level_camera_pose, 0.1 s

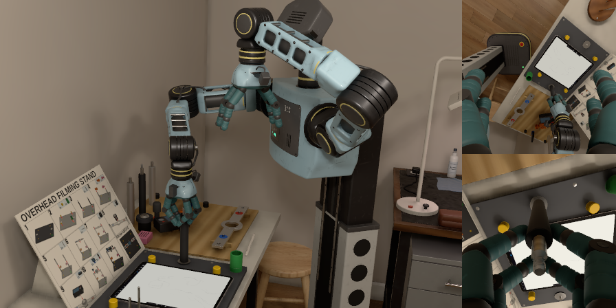R -120 665 1491, 1 100 0, 88 0 -47, 18, tips 18 -17 130, 19 17 130, -19 4 125, -19 -5 126. L 53 308 1261, 0 100 0, -95 0 -31, 112, tips 19 66 131, 19 -66 131, -19 -66 131, -19 66 131. Base. Camera 820, 1 29 96, 100 -4 0
R470666623501600500588500453018t500500500i500500500m500500500r500500500 L513577565500600500405500469112t500500500i500500500m500500500r500500500 B500500500

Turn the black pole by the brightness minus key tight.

R469666623500600501577501436003t500528485i500459473m500474481r500527481
